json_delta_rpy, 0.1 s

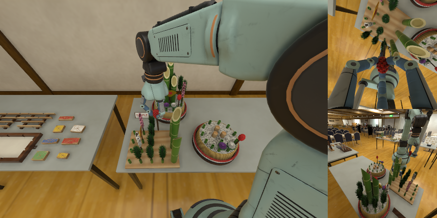R 380 177 437, -11 2 -99, -16 -99 0, 22, tips 0 -19 146, 16 10 146, -17 9 145. Base. Camera 49 197 817, 67 -11 -73, -16 -99 0

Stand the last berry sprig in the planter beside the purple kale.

{"arm": {"position": {"x": -2.1, "y": -23.5, "z": 1.2}, "grip": 0.05}}
